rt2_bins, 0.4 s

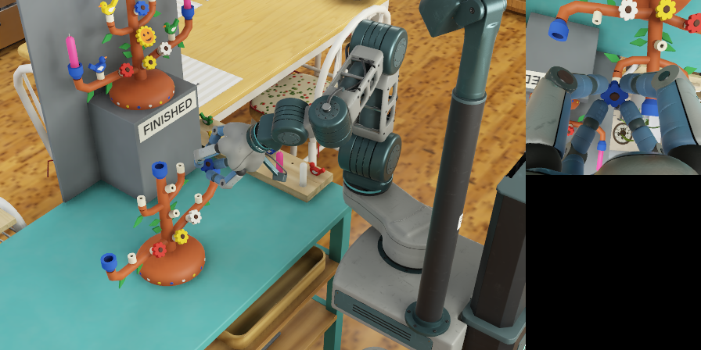R 453 214 1109, 75 8 -66, 30 84 44, 27, tips 0 -21 157, 23 0 157, 0 25 157, -23 0 157. Base. Camera -417 1143 2072, 49 -62 -62, -79 -61 -1

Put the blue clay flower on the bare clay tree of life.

0 122 181 129 152 113 109 235 128 128 128 128 128 128 128 127 127 128 128 128 128 128 128
